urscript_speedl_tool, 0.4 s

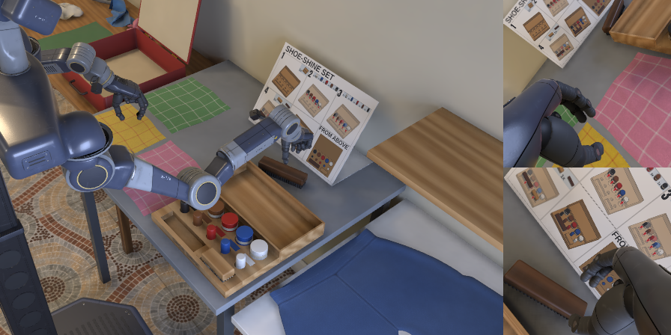R 164 1170 1346, 0 100 -1, 50 1 87, 46, tips 15 16 125, 23 77 126, 6 77 125, -10 40 66, -21 39 60. L -326 1107 1431, 0 100 -1, -96 0 -28, 35, tips 15 -22 125, 24 -71 125, 6 -72 126, -10 -40 66, -22 -39 60. Base. Camera 1290, 3 67 74, 100 -4 0

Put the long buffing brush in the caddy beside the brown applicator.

speedl(in_tool([-0.001, 0.025, 0.067, 0.01, 0.01, 0.00]), a=5) # right
rq_move(132) # right
set_thumb([0.000, 0.000, 0.000]) # right
set_index([0.000, 0.000, 0.000]) # right
set_middle([0.000, 0.000, 0.000]) # right
set_ring([0.000, 0.000, 0.000]) # right
set_little([0.000, 0.000, 0.000]) # right
speedl(in_tool([-0.001, 0.000, 0.000, 0.00, 0.00, 0.00]), a=5) # left
rq_move(164) # left
set_thumb([0.000, 0.000, 0.000]) # left
set_index([0.000, 0.000, 0.000]) # left
set_middle([0.000, 0.000, 0.000]) # left
set_ring([0.000, 0.000, 0.000]) # left
set_little([0.000, 0.000, 0.000]) # left
set_base([0.000, 0.000, 0.000])
